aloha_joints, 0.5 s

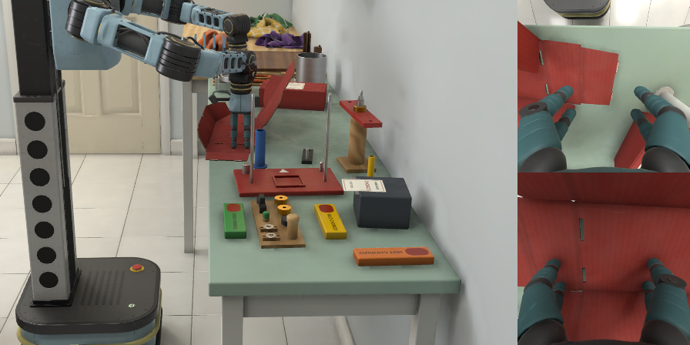R joints 73 36 -91 95 74 -80 -25, 468 -123 14, 1 0 -100, 7 100 0, 112, tips 18 -66 131, 19 66 131, -19 66 131, -19 -65 131. L joints 72 44 -81 101 74 -86 -35, 485 170 68, 6 -1 -100, 2 100 -1, 82, tips 19 49 131, 19 -49 131, -19 -50 131, -19 49 131. Torso joints 654. Base. Camera 328 -2090 644, 9 93 -35, 100 -9 2
[1.264, 0.768, -1.418, 1.754, 1.299, -1.507, -0.616, 0.74, 0.019, 0.049, 0.131, 0.019, -0.049, 0.131, -0.019, -0.050, 0.131, -0.019, 0.049, 0.131, 1.267, 0.623, -1.583, 1.665, 1.299, -1.403, -0.430, 1.00, 0.018, -0.066, 0.131, 0.019, 0.066, 0.131, -0.019, 0.066, 0.131, -0.019, -0.065, 0.131, 0.654, 0.000, 0.000, 0.000]

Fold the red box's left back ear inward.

[1.287, 0.545, -1.446, 1.298, 1.303, -1.347, -1.344, 0.73, 0.019, 0.049, 0.131, 0.019, -0.049, 0.131, -0.019, -0.049, 0.131, -0.019, 0.049, 0.131, 1.248, 0.620, -1.596, 1.652, 1.288, -1.382, -0.444, 0.91, 0.018, -0.060, 0.133, 0.019, 0.056, 0.134, -0.019, 0.060, 0.134, -0.019, -0.055, 0.134, 0.655, 0.000, 0.000, 0.000]
